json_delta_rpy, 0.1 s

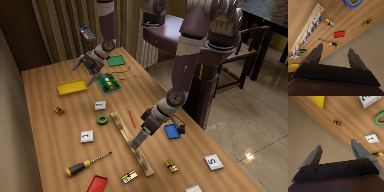R 456 -310 246, 49 -45 -75, -16 80 -58, 94. L 560 162 235, 44 -34 -83, 89 28 36, 81. Base. Camera 948 527 868, -58 -51 -63, -65 76 -1

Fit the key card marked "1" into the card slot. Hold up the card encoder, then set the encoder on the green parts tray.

{"right": {"position": {"x": 14.6, "y": 14.8, "z": -12.9}, "rotation": {"roll": 4.5, "pitch": -1.5, "yaw": -5.3}}, "left": {"position": {"x": -8.7, "y": -11.8, "z": -3.6}, "rotation": {"roll": -0.5, "pitch": 0.7, "yaw": -5.8}, "grip": 0.83}}
